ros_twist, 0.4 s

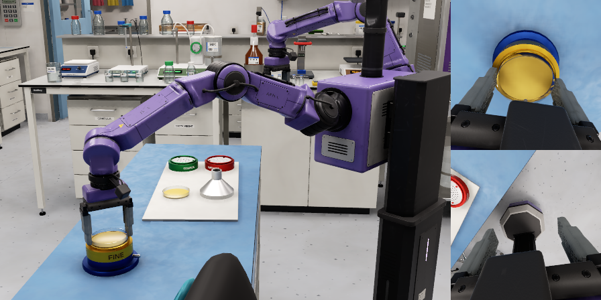R 508 -122 269, 0 0 -100, 0 -100 0, 94. L 254 796 75, 0 0 -100, -30 -95 0, 85. Camera -724 1392 606, 68 -68 -28, -71 -70 -1

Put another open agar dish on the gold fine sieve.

right_twist: {linear: {x: 0.000, y: 0.000, z: 0.000}, angular: {x: 0.00, y: 0.00, z: 0.00}}
right_gripper: {position: 0.094}
left_twist: {linear: {x: 0.000, y: 0.001, z: -0.001}, angular: {x: 0.00, y: 0.00, z: 0.00}}
left_gripper: {position: 0.094}
